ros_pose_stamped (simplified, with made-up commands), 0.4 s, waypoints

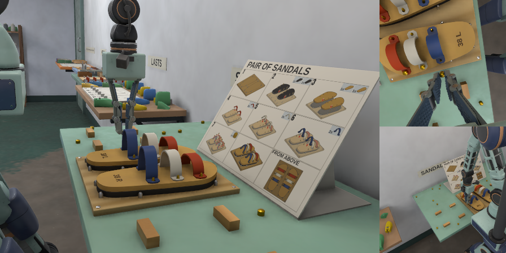R 323 19 81, 1 0 -100, -100 1 -1, 12. Base. Camera 123 -788 283, 42 88 -23, 91 -42 5
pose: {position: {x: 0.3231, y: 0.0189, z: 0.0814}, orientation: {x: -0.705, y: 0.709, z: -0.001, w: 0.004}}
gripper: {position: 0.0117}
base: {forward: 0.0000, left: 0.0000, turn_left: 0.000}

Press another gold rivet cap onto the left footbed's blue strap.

pose: {position: {x: 0.3199, y: -0.0048, z: 0.0723}, orientation: {x: -0.705, y: 0.709, z: -0.002, w: 0.000}}
gripper: {position: 0.0000}
